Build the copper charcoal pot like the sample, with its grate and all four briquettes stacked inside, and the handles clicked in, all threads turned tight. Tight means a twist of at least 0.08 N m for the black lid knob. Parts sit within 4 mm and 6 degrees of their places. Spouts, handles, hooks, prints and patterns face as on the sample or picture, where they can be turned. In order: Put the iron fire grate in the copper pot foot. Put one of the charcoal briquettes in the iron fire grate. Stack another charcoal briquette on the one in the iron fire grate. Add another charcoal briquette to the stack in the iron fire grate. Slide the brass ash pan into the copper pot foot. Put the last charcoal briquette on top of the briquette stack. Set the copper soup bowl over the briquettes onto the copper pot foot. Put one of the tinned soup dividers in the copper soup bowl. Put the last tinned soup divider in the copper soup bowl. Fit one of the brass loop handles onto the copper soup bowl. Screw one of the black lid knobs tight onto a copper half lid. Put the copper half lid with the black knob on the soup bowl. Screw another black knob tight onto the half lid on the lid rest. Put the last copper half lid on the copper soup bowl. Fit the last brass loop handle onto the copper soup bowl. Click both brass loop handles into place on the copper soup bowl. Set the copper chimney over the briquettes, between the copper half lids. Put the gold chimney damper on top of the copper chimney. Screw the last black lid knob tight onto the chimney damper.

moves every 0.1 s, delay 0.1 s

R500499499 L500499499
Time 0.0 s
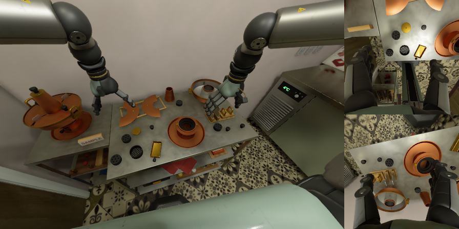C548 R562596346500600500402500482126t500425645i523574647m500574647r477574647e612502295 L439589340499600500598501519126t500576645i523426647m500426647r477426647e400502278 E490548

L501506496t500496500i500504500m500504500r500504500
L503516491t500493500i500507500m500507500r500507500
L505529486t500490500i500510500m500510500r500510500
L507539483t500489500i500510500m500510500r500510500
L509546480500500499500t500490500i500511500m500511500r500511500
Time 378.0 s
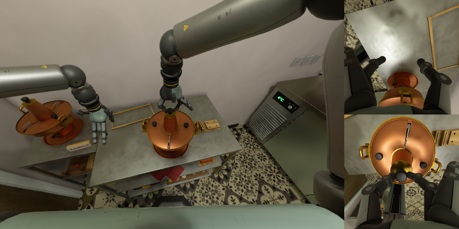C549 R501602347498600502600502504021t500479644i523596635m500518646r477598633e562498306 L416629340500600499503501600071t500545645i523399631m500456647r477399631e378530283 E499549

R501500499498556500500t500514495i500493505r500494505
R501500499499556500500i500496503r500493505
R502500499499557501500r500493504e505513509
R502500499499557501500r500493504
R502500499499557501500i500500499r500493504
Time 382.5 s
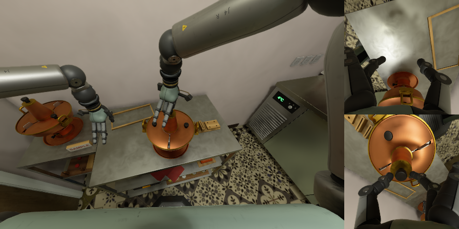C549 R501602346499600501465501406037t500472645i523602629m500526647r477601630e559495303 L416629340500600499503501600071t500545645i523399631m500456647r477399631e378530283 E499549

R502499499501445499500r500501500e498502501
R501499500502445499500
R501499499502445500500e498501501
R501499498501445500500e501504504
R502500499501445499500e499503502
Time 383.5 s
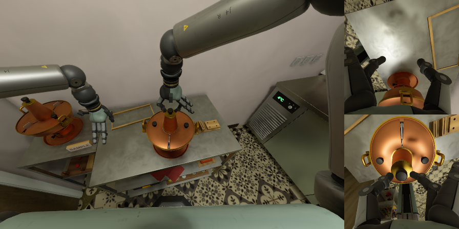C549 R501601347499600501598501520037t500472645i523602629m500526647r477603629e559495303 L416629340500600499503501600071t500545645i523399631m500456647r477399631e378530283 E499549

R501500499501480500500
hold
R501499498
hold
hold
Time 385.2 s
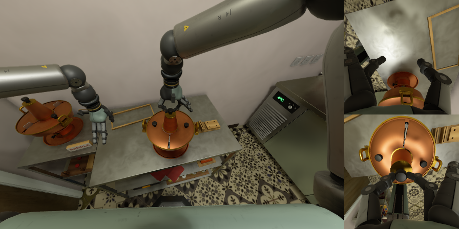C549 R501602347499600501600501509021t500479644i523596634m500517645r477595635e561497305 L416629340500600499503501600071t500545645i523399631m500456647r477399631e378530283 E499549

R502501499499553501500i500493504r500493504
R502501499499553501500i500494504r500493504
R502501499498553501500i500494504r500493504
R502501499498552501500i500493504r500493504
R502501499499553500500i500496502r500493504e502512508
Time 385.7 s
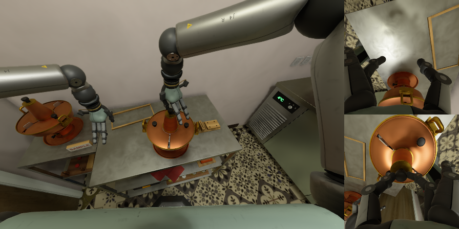C549 R501602346498600501565502424020t500479644i523588640m500517645r477586641e566504310 L416629340500600499503501600071t500545645i523399631m500456647r477399631e378530283 E499549

R502500499499553500500r500494503
R502501499499552501500i500498501
R502501499499553501500
R502500499498553501500e499506503
R502501500498552501500e497501500
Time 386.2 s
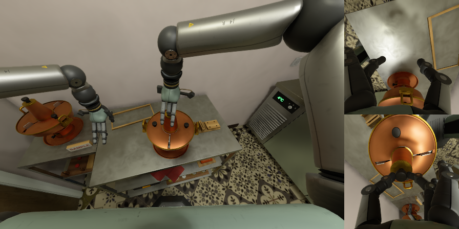C549 R501602346498600502465501406020t500479644i523582644m500517646r477578645e568511314 L416629340500600499503501600071t500545645i523399631m500456647r477399631e378530283 E499549

R502501499499552500500e497499500
R502501499499552500500e498501501
R502501499499551501500e499504502
R502500499499543501500e498501500
R503500499499534501500
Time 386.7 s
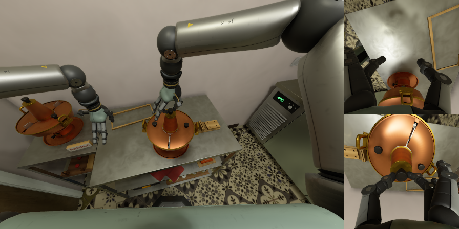C549 R501602347499600502406499466020t500480644i523581644m500518646r477578645e568511314 L416629340501600499503501600071t500545645i523399631m500456647r477399631e378530283 E499549

R502500499499519500500
R502500499500507500500
hold
hold
R502501499
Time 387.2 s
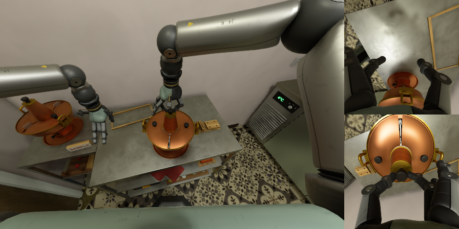C549 R501602347499600502400499498020t500480644i523581644m500518646r477578645e568511314 L416629340500600499503501600071t500545645i523399631m500456647r477399631e378530283 E499549

R502503499
R502504499
R502505499
R502506499500500500500
R502506499499505500500
R502506499499510500500
R502506499499512500500
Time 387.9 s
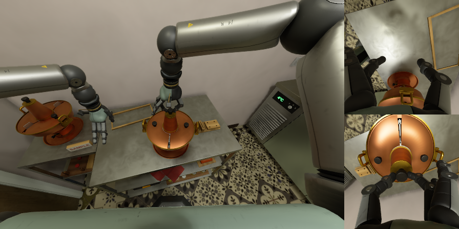C548 R501603347499600502400499501020t500480644i523581644m500518646r477578645e567512315 L416629340500600500503500600071t500545645i523399631m500456647r477399631e378530283 E499549

R502506499500513500500
R502506499500514500500
R502506499499513500500
R502507499499513500500
R502506499500513500500
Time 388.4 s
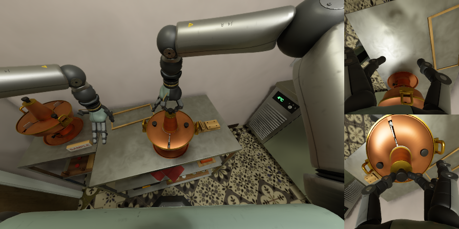C548 R501603347499600502403498526020t500480644i523581644m500518646r477578645e568514316 L416629340500600499503501600071t500545645i523399631m500456647r477399631e378530283 E499549

R502506499500513500500
R502507499499513500500
R502506499499513501500
R502506499499513501500
R502507499500513500500
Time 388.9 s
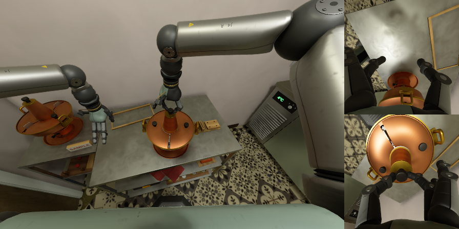C548 R501603347498600501413498548020t500480644i523581644m500518646r477578645e569516317 L416629340500600499503501600071t500545645i523399631m500456647r477399631e378530283 E499549

R502507499500513500500
R502506499499510500500
R502506500499506500500
R502506500500505500500
R502507499500505500500
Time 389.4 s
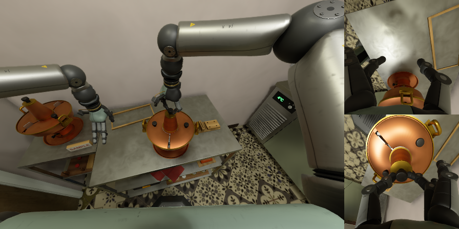C548 R501603347498600501424498565020t500480643i523581644m500518646r477578645e569517317 L416629340500600499503501600071t500545645i523399631m500456647r477399631e378530283 E499549

R502507499500504500500
R502506500500504499500
R502506500499505499500
R502507500499505500500
R502507499500504500500
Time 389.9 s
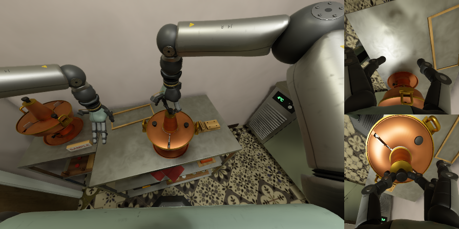C548 R501603347499600501429498571020t500480643i523581644m500518646r477578645e569518318 L416629340500600500503500600071t500545645i523399631m500456647r477399631e378530283 E499549

R502506499500504500500
R502506500500505500500
R502506500500505500500
R503506499500504500500
R503507499499504500500
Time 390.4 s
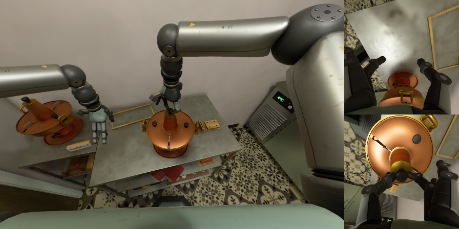C548 R501603347498600502436497577020t500480643i523581644m500518646r477578645e569518318 L416629340500600499503501600071t500545645i523399631m500456647r477399631e378530283 E499549

R503507500499505500500
R503506499500505499500
R503506499500504499500
R503507500500505500500
R503507500500508500500
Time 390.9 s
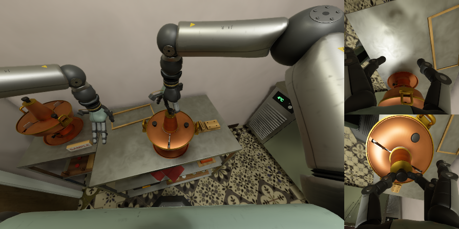C548 R501603347499600502442498581020t500480643i523581644m500518646r477578645e569519318 L416629340500600499503501600071t500545645i523399631m500456647r477399631e378530283 E499549

R503507500499512500500
R502500500500497500500
hold
hold
R501501499
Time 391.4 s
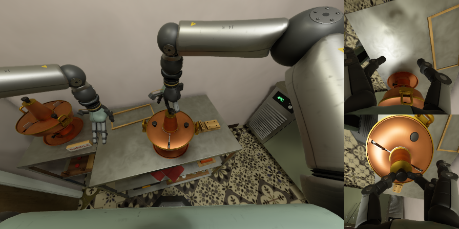C549 R501602347498600502444498583020t500480644i523581644m500518646r477578645e569519318 L416629340500600499503501600071t500545645i523399631m500456647r477399631e378530283 E499549

R501501499
Rt500513495i500499500m500479491
R501500500t500502499i500499500m500496499e498497499
R501499500t500499500i500501500m500501500e497493497
R501498499i500501500e497492497
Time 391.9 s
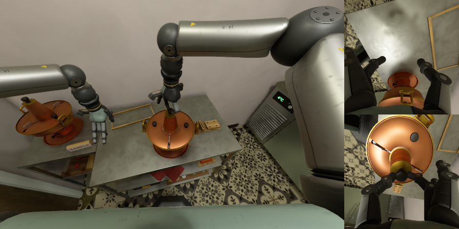C549 R501602347498600502444498583022t500479644i523580644m500518646r477578645e569519318 L416629340500600499503501600071t500545645i523399631m500456647r477399631e378530283 E499549

Rt500499500m500501500e498493497
R501498499
Rt500497500m500503500e497494497
Rt500491500i500509494m500509500r500511494
R501494498t500486500i500515490m500512500r500516491e496489495
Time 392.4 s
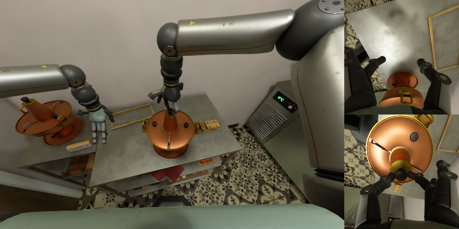C549 R501601347498600502444498583028t500476644i523581644m500521646r477578645e568514315 L416629340500600499503501600071t500545645i523399631m500456647r477399631e378530282 E499549

R501483498t500486501i500516489m500513500r500519488e495479489
R506474499t500487501i500513491m500513500r500514490e500477487
R519472500t500488500i500508494m500512500r500510492e510478485
R535477503t500487500i500505496m500512500e521480484
R548487505t500487500i500502498m500512500r500504497e531488486
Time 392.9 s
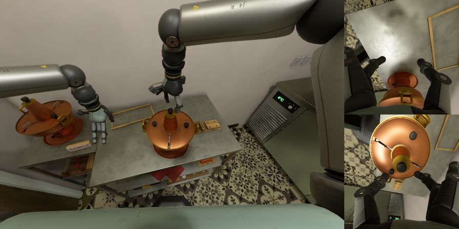C549 R506591347498600502444497583064t500458645i523601631m500540647r477600631e574502308 L416629340501600499503501600071t500545645i523399631m500456647r477399631e379530282 E499549

R554496506i500502498m500509500e536497490
R557500507t500495500e537501490
R556500507i500503497e535502489
R554499506e532502488
R551498505m500501500e528502488
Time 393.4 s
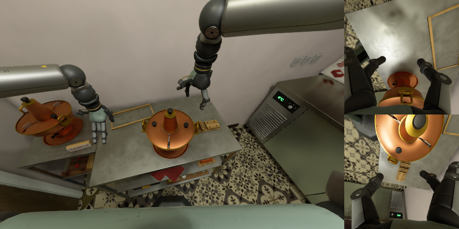C549 R531589351498600502444497583084t500448645i523600631m500550647r477603629e590501302 L415629340500600499503501600071t500545645i523399631m500456647r477399631e378530282 E499549

R544499504e523503490
R537500504e517503492
R528500503
R518499501
R508499500
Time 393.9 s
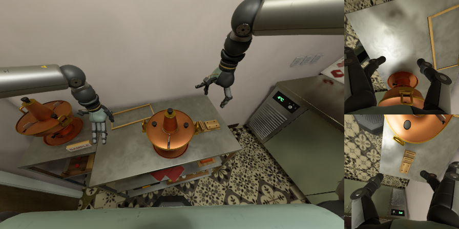C549 R554589355498600501444498583084t500448645i523601631m500550647r477603629e603503296 L415629340500600499503501600071t500545645i523399631m500456647r477399631e378530282 E499549

R502499499
hold
hold
hold
hold
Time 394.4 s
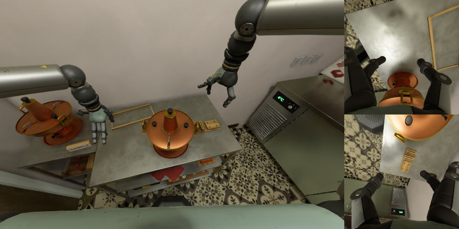C549 R555589355498600501444498583084t500448645i523601631m500550647r477603629e604503296 L415629340500600499503501600071t500545645i523399631m500456647r477399631e378530282 E499549

hold
R500499499
hold
hold
hold
